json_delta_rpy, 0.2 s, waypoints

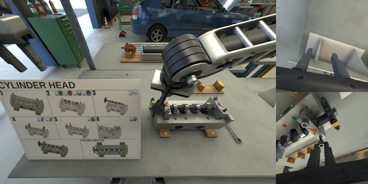R 361 -112 167, 44 -16 -88, 35 94 0, 12. L 370 330 275, 1 0 -100, 9 -100 0, 50. Base. Head 0 47. Camera 120 0 430, 68 0 -73, 0 -100 0

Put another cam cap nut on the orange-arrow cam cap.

{"right": {"position": {"x": 0.0, "y": 0.0, "z": -9.4}, "grip": 0.00}, "left": {"position": {"x": 0.2, "y": -0.5, "z": 0.0}}, "base": {"forward": 0.6, "left": 0.0, "turn_left": 0.0}}
